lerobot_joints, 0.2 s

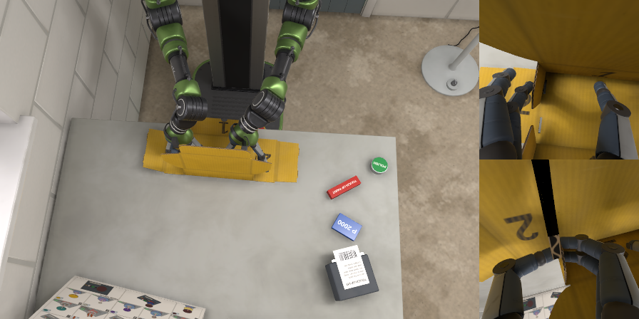R joints -21 1 97 -34 -91 -60, 528 -110 27, 39 18 -90, 2 98 20, 0, tips 0 -6 126, 12 7 129, -12 8 130. L joints -14 -5 103 33 -62 85, 545 78 58, 56 5 -82, 2 -100 -4, 109, tips 0 66 149, 12 -73 147, -12 -48 153. Torso joints 750. Base. Camera 969 108 1435, -30 -3 -95, -8 100 -1
{"right_j1.pos": -21.0, "right_j2.pos": 0.9, "right_j3.pos": 96.5, "right_j4.pos": -34.1, "right_j5.pos": -90.9, "right_j6.pos": -60.1, "right_grip.pos": 0, "right_thumb_x.pos": 0.0, "right_thumb_y.pos": -6.0, "right_thumb_z.pos": 125.9, "right_index_x.pos": 11.5, "right_index_y.pos": 7.3, "right_index_z.pos": 129.3, "right_middle_x.pos": -11.5, "right_middle_y.pos": 8.1, "right_middle_z.pos": 129.8, "left_j1.pos": -13.8, "left_j2.pos": -5.2, "left_j3.pos": 103.3, "left_j4.pos": 33.4, "left_j5.pos": -61.6, "left_j6.pos": 84.8, "left_grip.pos": 87, "left_thumb_x.pos": 0.0, "left_thumb_y.pos": 65.9, "left_thumb_z.pos": 148.7, "left_index_x.pos": 11.5, "left_index_y.pos": -72.8, "left_index_z.pos": 146.5, "left_middle_x.pos": -11.5, "left_middle_y.pos": -48.3, "left_middle_z.pos": 153.1, "t1.pos": 749.5, "forward.pos": 0.0, "left.pos": 0.0, "turn_left.pos": 0.0}

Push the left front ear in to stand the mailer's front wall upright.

{"right_j1.pos": -20.9, "right_j2.pos": 1.3, "right_j3.pos": 94.9, "right_j4.pos": -33.8, "right_j5.pos": -90.4, "right_j6.pos": -59.9, "right_grip.pos": 0, "right_thumb_x.pos": 0.0, "right_thumb_y.pos": 0.0, "right_thumb_z.pos": 124.8, "right_index_x.pos": 11.5, "right_index_y.pos": -2.8, "right_index_z.pos": 122.9, "right_middle_x.pos": -11.5, "right_middle_y.pos": -1.4, "right_middle_z.pos": 125.0, "left_j1.pos": -11.8, "left_j2.pos": -5.4, "left_j3.pos": 106.0, "left_j4.pos": 37.4, "left_j5.pos": -65.0, "left_j6.pos": 85.0, "left_grip.pos": 84, "left_thumb_x.pos": 0.0, "left_thumb_y.pos": 62.2, "left_thumb_z.pos": 145.5, "left_index_x.pos": 11.5, "left_index_y.pos": -60.8, "left_index_z.pos": 146.4, "left_middle_x.pos": -11.5, "left_middle_y.pos": -59.0, "left_middle_z.pos": 146.9, "t1.pos": 749.3, "forward.pos": -0.1, "left.pos": -0.1, "turn_left.pos": 0.0}
